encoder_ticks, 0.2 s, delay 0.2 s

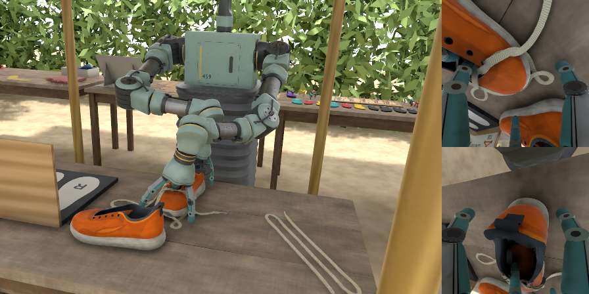R joints 72 6 -97 98 117 -125 85, 400 -20 48, -2 -29 -96, 61 76 -24, 142, tips 0 -82 146, 71 41 147, -72 40 146. L joints 58 2 -50 55 91 -107 -35, 588 -17 41, -4 -29 -95, 30 91 -29, 142, tips 0 81 147, 71 -41 147, -71 -41 146. Torso joints 398. Base. Camera 1478 313 535, -93 -19 -32, -22 97 5
2866,2121,942,3158,3376,624,3013,142,0,-82,146,71,41,147,-72,40,146,2709,2071,1474,2669,3084,831,1646,142,0,81,147,71,-41,147,-71,-41,146,398,0,0,2048

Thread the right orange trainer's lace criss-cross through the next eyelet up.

2863,2123,946,3147,3372,625,3001,142,0,-82,146,71,41,147,-69,40,148,2705,2073,1472,2678,3078,835,1650,142,0,82,147,71,-40,147,-71,-41,146,398,0,0,2048
